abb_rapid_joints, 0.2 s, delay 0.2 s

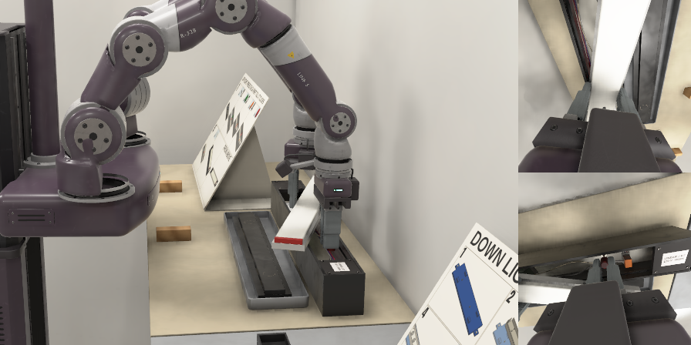R joints -6 29 24 90 0 37 2, 472 -146 930, -1 0 -100, 8 -100 0, 13. L joints -24 29 21 88 0 42 -81, 450 14 953, -1 1 -100, -96 26 1, 49. Torso joints 721. Base. Camera 266 -1568 1430, 5 97 -25, 100 -5 1
T_ROB_R: MoveAbsJ [-6.0,29.1,24.2,89.8,0.0,37.5,1.5], vmax, fine, tool0;
T_ROB_R: g_MoveTo 13.4;
T_ROB_L: MoveAbsJ [-24.3,29.3,20.9,88.3,-0.3,41.8,-80.8], vmax, fine, tool0;
T_ROB_L: g_MoveTo 49.4;
Set_torso [721.1];
Set_base [0.0,0.0,0.0];

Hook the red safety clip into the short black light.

T_ROB_R: MoveAbsJ [-6.1,30.2,24.8,89.5,0.0,36.2,1.6], vmax, fine, tool0;
T_ROB_R: g_MoveTo 0.2;
T_ROB_L: MoveAbsJ [-24.3,29.3,20.9,88.3,-0.2,41.9,-80.8], vmax, fine, tool0;
T_ROB_L: g_MoveTo 39.3;
Set_base [0.1,0.0,0.0];
